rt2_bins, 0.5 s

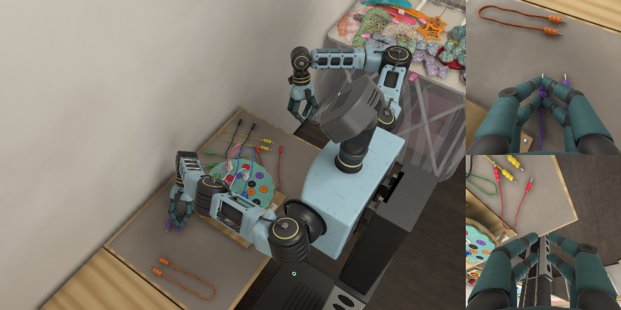R 331 -325 227, -29 17 -94, -51 -86 0, 14, tips 19 -15 131, 19 15 131, -19 15 131, -19 -15 131. L 494 196 28, -28 58 -77, 90 43 0, 0, tips 19 5 133, 19 -8 133, -19 -10 133, -19 6 133. Base. Camera -92 681 1360, 36 -49 -79, -80 -60 0

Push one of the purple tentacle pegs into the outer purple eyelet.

0 128 128 128 128 128 128 224 128 128 128 128 128 128 128 128 128 128 128 128 127 129 198 98 113 145 254 128 111 117 128 150 110 128 151 111 128 103 111 128 128 128
